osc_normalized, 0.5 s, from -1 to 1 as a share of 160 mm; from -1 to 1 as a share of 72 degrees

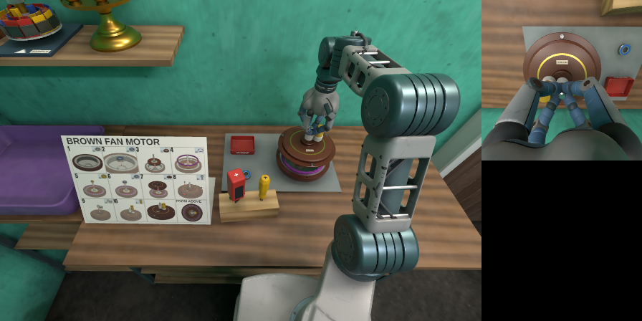R 620 33 1019, 0 0 -100, 58 81 0, 6, tips 0 -12 156, 13 0 156, 0 13 157, -12 0 157. Base. Head 9 51. Camera 16 176 1555, 62 10 -78, 16 -99 0

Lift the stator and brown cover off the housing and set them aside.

[-0.022, -0.006, 0.030, 0.000, 0.000, 0.000, 1.00, 0.000, 0.000, 0.000, 0.000, 0.000, 0.000, 0.000, 0.000, 0.000, 0.000, 0.000, 0.000, 0.000, 0.000, 0.000, 0.000, 0.000]
